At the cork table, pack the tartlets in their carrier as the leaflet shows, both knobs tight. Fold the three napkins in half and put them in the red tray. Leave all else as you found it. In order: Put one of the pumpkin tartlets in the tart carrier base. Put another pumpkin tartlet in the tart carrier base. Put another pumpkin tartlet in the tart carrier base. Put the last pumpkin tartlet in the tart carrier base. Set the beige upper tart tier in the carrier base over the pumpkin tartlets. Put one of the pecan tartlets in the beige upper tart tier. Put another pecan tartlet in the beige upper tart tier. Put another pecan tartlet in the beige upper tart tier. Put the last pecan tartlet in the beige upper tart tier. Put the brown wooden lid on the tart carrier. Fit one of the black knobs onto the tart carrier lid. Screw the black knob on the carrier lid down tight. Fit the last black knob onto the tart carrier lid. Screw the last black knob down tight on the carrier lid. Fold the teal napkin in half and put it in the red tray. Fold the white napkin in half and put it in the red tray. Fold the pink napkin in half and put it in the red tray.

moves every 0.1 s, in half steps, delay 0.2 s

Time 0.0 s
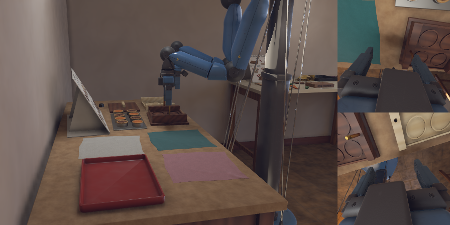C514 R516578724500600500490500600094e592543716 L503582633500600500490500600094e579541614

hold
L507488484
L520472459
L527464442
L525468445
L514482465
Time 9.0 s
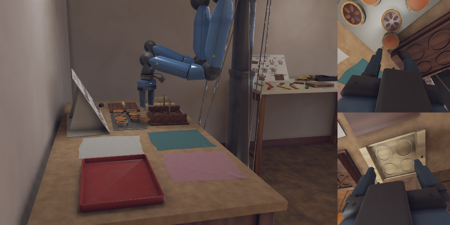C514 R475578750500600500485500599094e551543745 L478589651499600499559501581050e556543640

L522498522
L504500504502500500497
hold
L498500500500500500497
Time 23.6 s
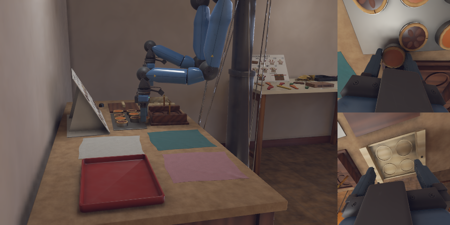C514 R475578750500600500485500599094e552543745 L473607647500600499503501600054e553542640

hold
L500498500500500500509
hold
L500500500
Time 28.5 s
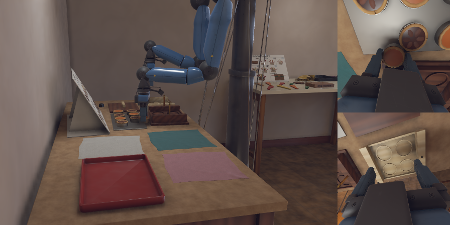C514 R475578750500600500485500599094e552543745 L473607647500600499503501600052e553542640

L500484500
L500480500
L502474502
L504472504
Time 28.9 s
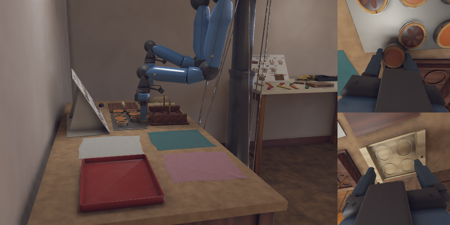C514 R475578750500600500485500599094e552543745 L473605647500600499503501600052e553542640

L506472510500506500500
L510476516500510498500
L514484520502514500500
L516490522502516500500
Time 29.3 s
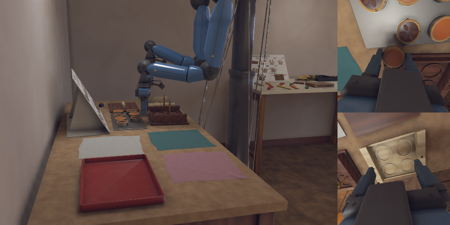C514 R475578750500600500485500599094e552543745 L474599649500600499506501600052e554543640

L518494524500518500500
L518496526500518500500
L518498526500518498500
L518498526500518498500
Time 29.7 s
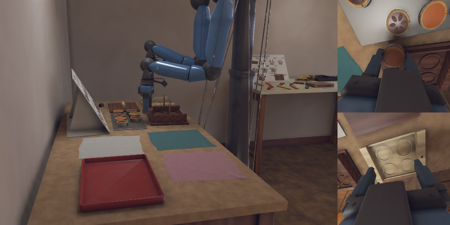C514 R475578750500600500485500599094e552543745 L478597654500600500519500598052e556543640

L518498526502518500500
L518500524502518500500
L516500522500516500500
L512498518500512500500
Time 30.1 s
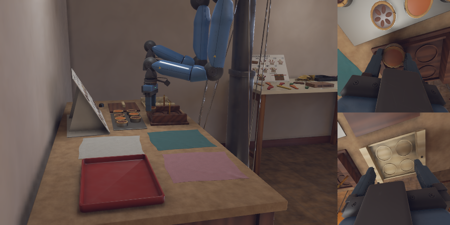C514 R475578750500600500485500599094e552543745 L482597659500600500532500595052e559543640

L510498514500508500500
L506498510500506500500
L504500506500504500500
hold
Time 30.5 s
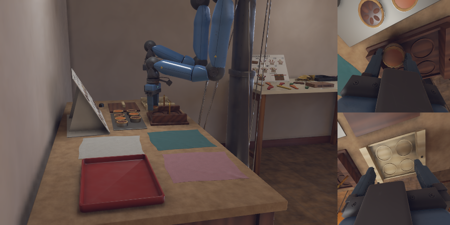C514 R475578750500600500485500599094e552543745 L485597663500600500540500592052e561543640

hold
hold
L506498500500502500500
L512498500500504500500
L518500502500504500500
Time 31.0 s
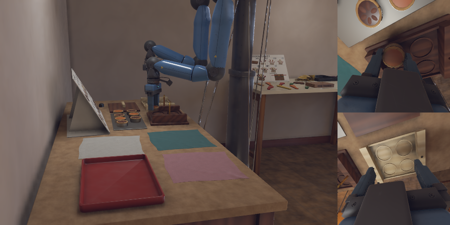C514 R475578750500600500485500599094e552543745 L485597664500600500541500591052e561543640

L524500502500506500500
L530498502500508500500
L536498504500510500500
L538498504500510500500
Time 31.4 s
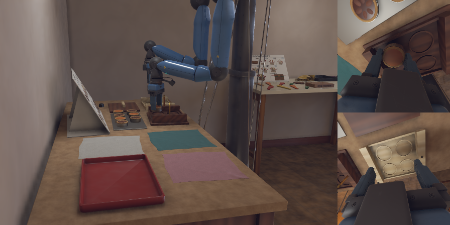C514 R475578750500600500485500599094e552543745 L489597664500600500545500589052e564543639

L538500504500508500500
L536500504500508500500
L536500502502510500500
L538502502500510498500
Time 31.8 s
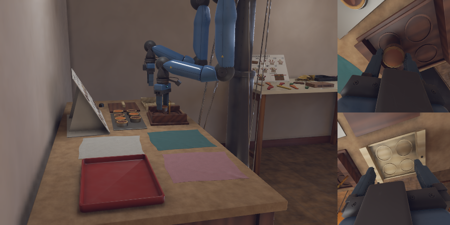C514 R475578750500600500485500599094e552543745 L498596665500600500551500586052e571543636

L538502504500510500500
L538500504500508500500
L538500502500506500500
L534506502
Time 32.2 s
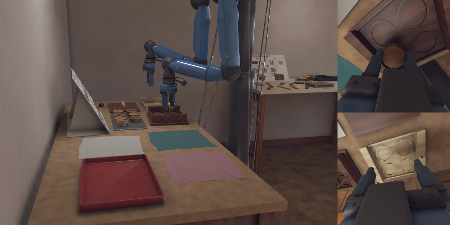C514 R475578750500600500485500599094e552543745 L505597665500600500557500582052e578542633

L530514502
L522520502
L512522502
L504518500
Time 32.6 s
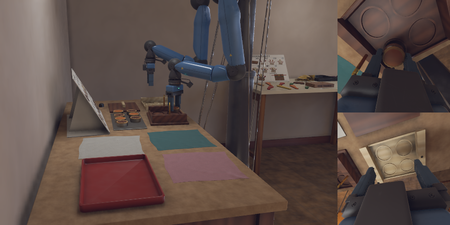C514 R475578750500600500485500599094e552543745 L513599666500600500559500581052e583541629

L500512500
L500508500
hold
hold
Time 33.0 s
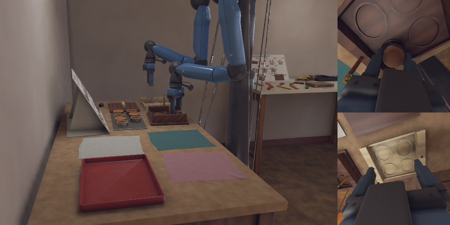C514 R475578750500600500485500599094e552543745 L514603666500600500559500581052e584541628

hold
L500502500
L500506500
L500508500
L502508500
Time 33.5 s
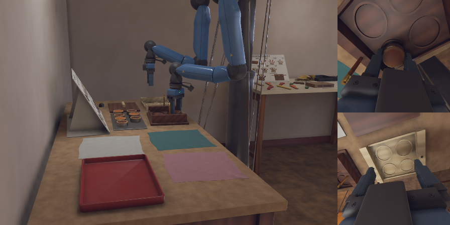C514 R475578750500600500485500599094e552543745 L514603666500600500559500581052e584541628

hold
hold
hold
L500500500500500500513
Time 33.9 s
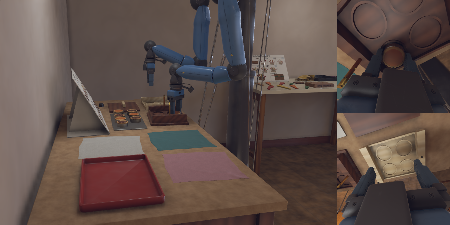C514 R475578750500600500485500599094e552543745 L514605666500600500559500581052e584540628

hold
hold
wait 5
L500486500
L498472500
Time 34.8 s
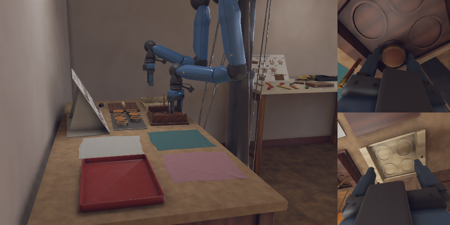C514 R475578750500600500485500599094e552543745 L514605666500600500559500581065e584540628

L492460500
L480456500
L454466496
L430480495
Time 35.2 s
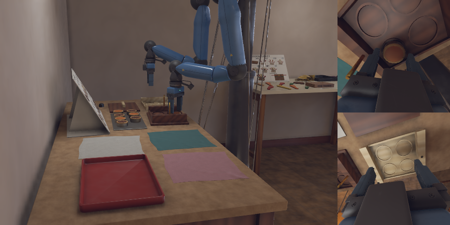C514 R475578750500600500485500599094e552543745 L513599666500600500559500581065e584541629

L416490495
L412494495
L412496493
L412496491
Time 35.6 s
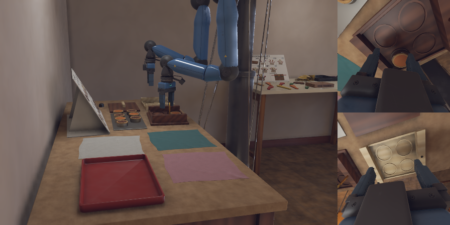C514 R476578750500600500485500599094e552543745 L500594665500600500559500581065e574543635

L414498485
L416500479
L416502475
L414502475
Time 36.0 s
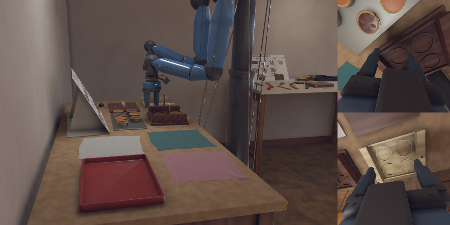C514 R475578750500600500485500599094e552543745 L480594662500600500559500581065e557543641

L416500475
L416500475
L418502475
L424504477
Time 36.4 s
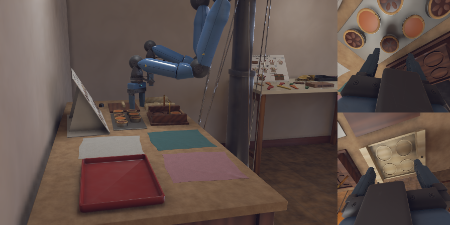C514 R475578750500600500485500599094e552543745 L462594657500600500559500581065e540540643

L442516482
L460528488
L480532492
L492528498
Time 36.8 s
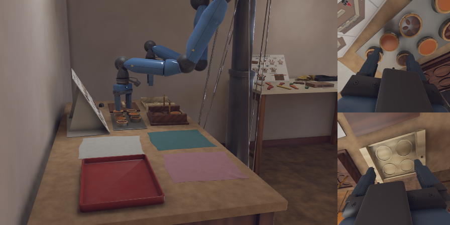C514 R475578750500600500485500599094e552543745 L445596652500600500559500581065e524534643

L500516500
hold
hold
L500500500
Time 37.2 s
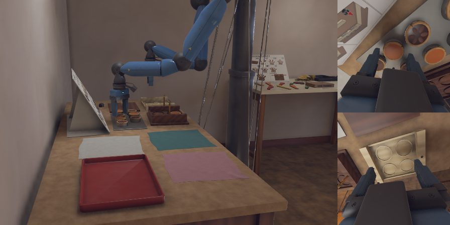C514 R475578750500600500485500599094e552543745 L442602651500600500559500581065e521532643

L500502500
L500510500
L500518500
L500524500
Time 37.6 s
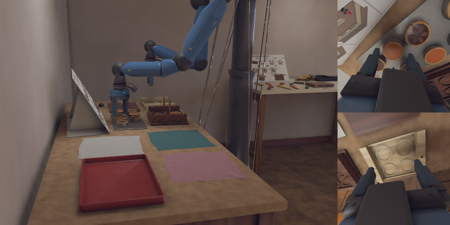C514 R475578750500600500485500599094e552543745 L443602651500600500559500581065e521532643

L500528500
L500526500
L500520500
L500512500
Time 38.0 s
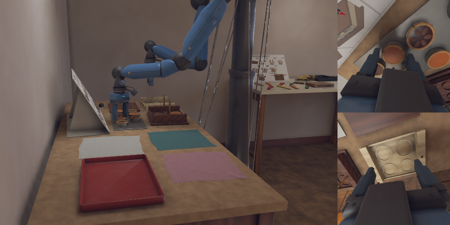C514 R475578750500600500485500599094e552543745 L442608651500600500559500581065e520531643

hold
hold
hold
L500498500500502500497
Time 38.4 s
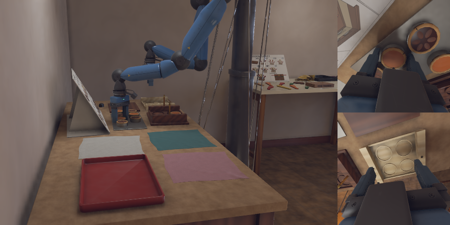C514 R475578750500600500485500599094e552543745 L442611651500600500559500581065e519531643

L500500500500502500496
L500500500500500500500
hold
L500498500500500500497
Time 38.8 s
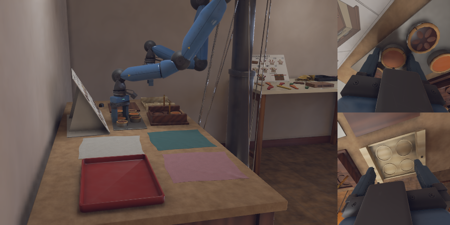C514 R475578750500600500485500599094e552543745 L442611651500600500560500580065e519531643

hold
L500500500500500500497
hold
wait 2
L502500500500500500497
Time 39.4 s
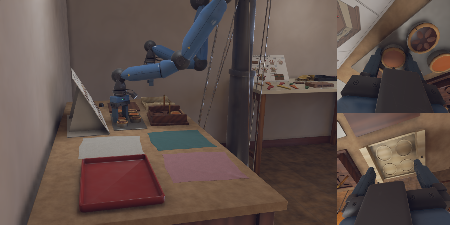C514 R475578750500600500485500599094e552543745 L442610651500600500560500580056e519531643

hold
hold
hold
hold
L500500500500500500497
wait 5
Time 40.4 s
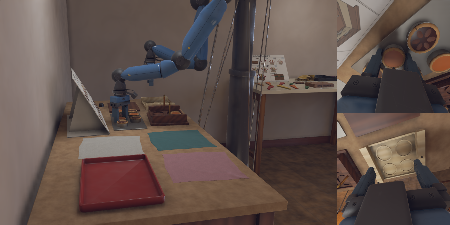C514 R475578750500600500485500599094e552543745 L443610651500600500560500580053e519531643

hold
hold
hold
hold
hold
L500500500500500500497
L500500500500500500496
L500500500500500500508
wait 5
L500496500
L500492500
L500488500
L500484502
L500480502
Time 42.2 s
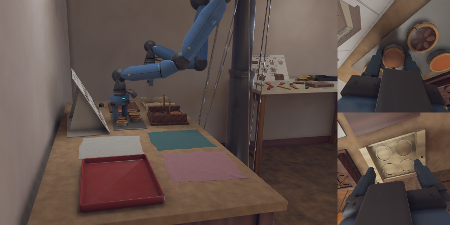C514 R475578750500600500485500599094e552543745 L442610651500600500560500580052e519531643

L502476500
L502472500
L504470500
L512472504
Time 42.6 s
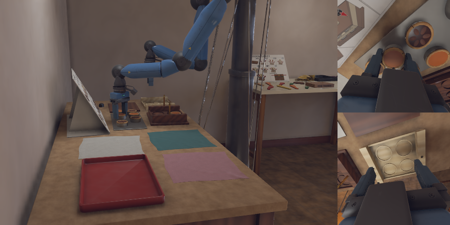C514 R475578750500600500485500599094e552543745 L442605651500600500560500580052e521532643

L524476508
L534484512
L542494514
L546498514
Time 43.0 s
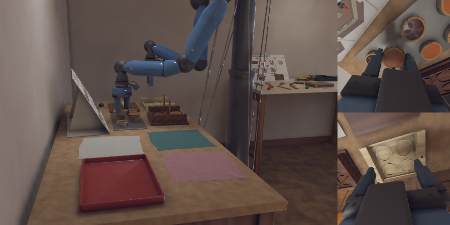C514 R475578750500600500485500599094e552543745 L446599652500600500560500580052e524534643

L548500516
L546500516
L546498516
L546498516
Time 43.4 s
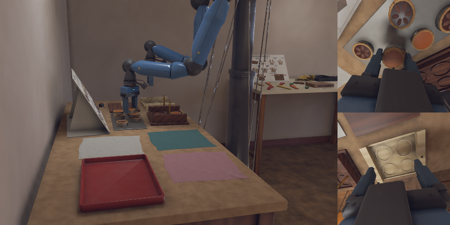C514 R475578750500600500485500599094e552543745 L456599656500600500560500580052e534538643

L548500516
L548500514
L546498514
L546498512
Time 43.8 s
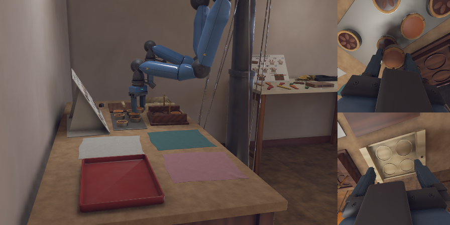C514 R475578750500600500485500599094e551543745 L467599659500600500560500580052e544541643

L548500510
L550500508
L550500506500498500500
L548500506
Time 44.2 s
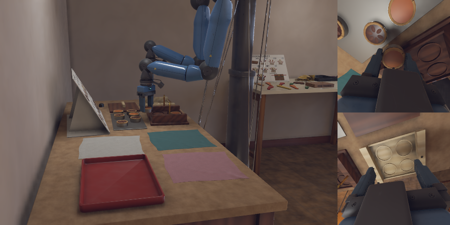C514 R475578750500600500485500599094e552543745 L477599661500600500560500580052e553542642

L546500504
L542500504
L536504504
L530510502
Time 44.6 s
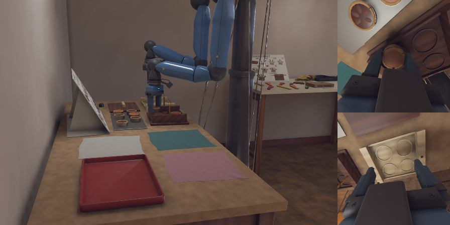C514 R475578750500600500485500599094e552543745 L488599662500600500559500581052e563543639

L522514502
L512518502
L506518500
L502514500
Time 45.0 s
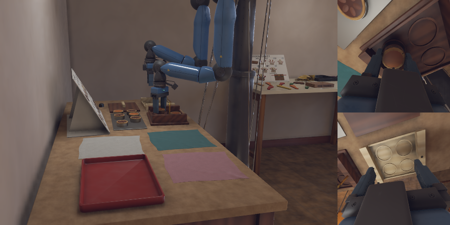C514 R475578750500600500485500599094e552543745 L493601663500600500559500581052e569543637

L500510500
hold
hold
hold
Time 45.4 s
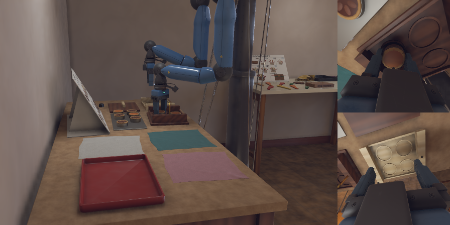C514 R475578750500600500485500599094e552543745 L494604663500600500559500581052e569543637

L502502500
L502504498
L500506498
L500506500
L500506500
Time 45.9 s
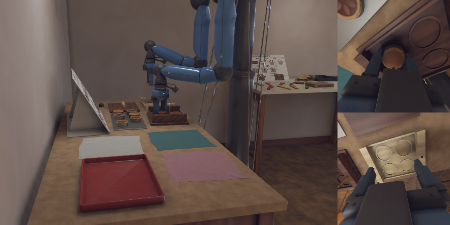C514 R475578750500600500485500599094e552543745 L494605663500600500559500581052e569543637

L500506500
hold
hold
hold
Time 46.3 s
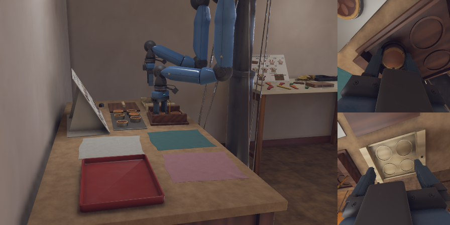C514 R475578750500600500485500599094e552543745 L494606663500600500559500581052e569543637

L500500500500502500512
hold
hold
hold
hold
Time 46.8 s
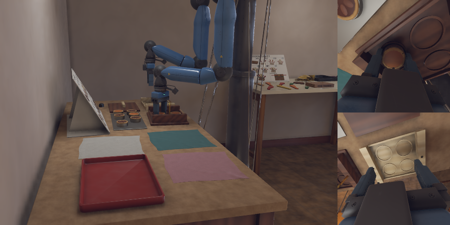C514 R475578750500600500485500599094e552543745 L494606663500600500560500580055e569543637

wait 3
R498500488500504500472 L502490500
R494502474500508500500 L502482500
R490502462500512500500 L500474500
R488502452500514500500 L500466498
